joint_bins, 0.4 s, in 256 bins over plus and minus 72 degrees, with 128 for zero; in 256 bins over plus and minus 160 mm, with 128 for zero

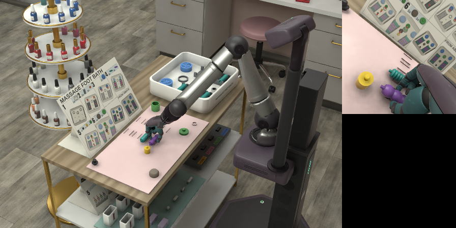R joints -2 29 39 111 -77 37 94, 500 234 30, 0 0 -100, 100 0 0, 12, tips 15 28 124, 15 66 125, 6 44 74, -10 41 66, -21 40 59. Torso joints 548. Base. Camera -449 1700 1474, 41 -69 -60, -86 -51 0

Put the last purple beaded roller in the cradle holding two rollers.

134 122 132 127 139 129 116 0 129 135 127 129 123 127 128 128 125 128 128 125 128 128 126 128 128 128 128
